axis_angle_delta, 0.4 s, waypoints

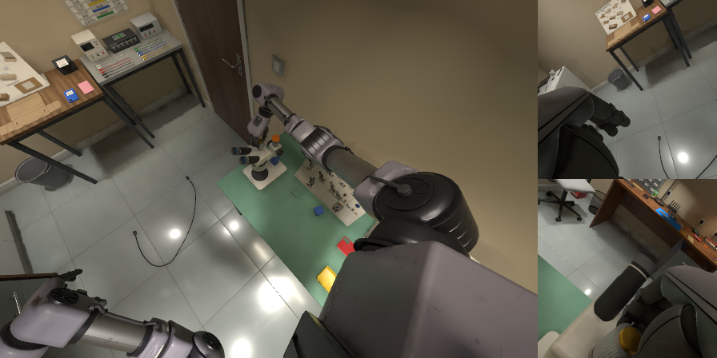R 508 -471 325, -1 0 -100, 16 99 -1, 27, tips 15 27 124, 22 69 126, 5 68 125, -12 64 121, -32 64 109. L 566 262 487, 0 0 -100, -100 0 0, 96, tips 15 12 123, 26 -105 124, 5 -106 125, -16 -106 122, -40 -102 103. Base. Head -57 66. Camera 192 -50 1057, 22 -35 -91, -84 -54 0

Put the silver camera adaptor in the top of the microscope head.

right position: -0.2 0.0 -0.2; rotation: 0.00 -0.01 -1.00 44.5; gripper: 1.1; thumb: 0.2 2.2 -0.7; index: -0.1 -1.6 -0.4; middle: 0.0 -0.8 -0.2; ring: 0.0 -0.2 0.0; little: 0.0 -0.1 0.0
left position: 0.0 0.0 0.0
base: 0.0 0.0 0.0
